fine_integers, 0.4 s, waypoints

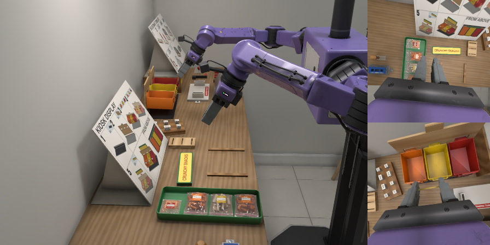R 622 -389 187, 58 2 -82, 3 -100 0, 49. L 470 288 274, 50 -5 -87, -9 -100 0, 18. Base. Camera 430 1259 725, 10 -90 -43, -99 -10 -3
62244,-38867,18702,-29810,-459,-9462,4875,46972,28822,27376,30069,-1334,8056,1759,0,0,0

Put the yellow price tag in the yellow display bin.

62814,-42629,15702,-29767,-438,-9566,3876,46980,28839,27363,30049,-1284,8050,1759,-2,0,-1
